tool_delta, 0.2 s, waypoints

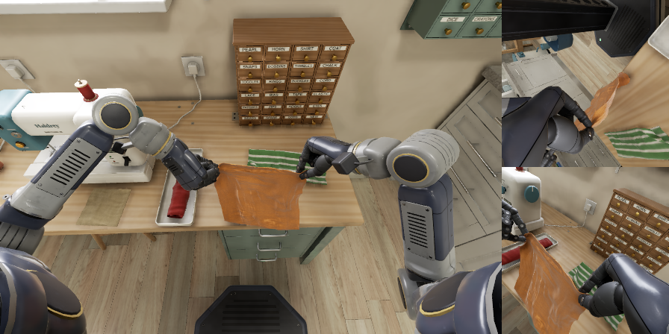R 118 429 282, -35 94 -4, -34 -8 94, 0, tips 12 42 124, 17 52 126, 7 45 63, -11 43 56, -22 42 51. L -88 448 302, 60 62 51, -25 -45 85, 0, tips 15 -40 123, 17 -54 124, 6 -45 63, -10 -43 56, -22 -42 51. Base. Head 0 55. Camera 903, 0 82 57, 100 0 0

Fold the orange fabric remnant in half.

R491513510500500500500t505517493i503481492m500500500r500500500l500500500 L509507514500500500500t501488495i502512495m500500500r500500500l500500500 B500500500
